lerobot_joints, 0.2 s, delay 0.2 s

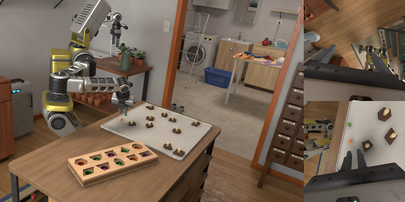R joints 90 126 -93 133 -68 73 -60, 223 -377 86, 22 41 -89, 88 -47 0, 17. L joints -11 121 24 89 120 -100 11, 377 437 288, 0 0 -100, 0 -100 0, 110. Torso joints 329. Base. Camera -205 -1641 690, 39 84 -36, 92 -37 13
{"right_j1.pos": 89.6, "right_j2.pos": 126.4, "right_j3.pos": -92.6, "right_j4.pos": 132.7, "right_j5.pos": -68.1, "right_j6.pos": 72.8, "right_j7.pos": -60.0, "right_grip.pos": 15, "left_j1.pos": -10.7, "left_j2.pos": 120.7, "left_j3.pos": 23.6, "left_j4.pos": 88.9, "left_j5.pos": 120.4, "left_j6.pos": -100.3, "left_j7.pos": 11.0, "left_grip.pos": 100, "t1.pos": 329.4, "forward.pos": 0.0, "left.pos": 0.0, "turn_left.pos": 0.0}

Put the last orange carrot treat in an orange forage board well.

{"right_j1.pos": 88.1, "right_j2.pos": 117.6, "right_j3.pos": -97.6, "right_j4.pos": 137.8, "right_j5.pos": -73.0, "right_j6.pos": 66.2, "right_j7.pos": -57.1, "right_grip.pos": 15, "left_j1.pos": -10.7, "left_j2.pos": 120.6, "left_j3.pos": 23.6, "left_j4.pos": 88.9, "left_j5.pos": 120.4, "left_j6.pos": -100.2, "left_j7.pos": 11.0, "left_grip.pos": 100, "t1.pos": 329.9, "forward.pos": 0.0, "left.pos": 0.0, "turn_left.pos": 0.0}
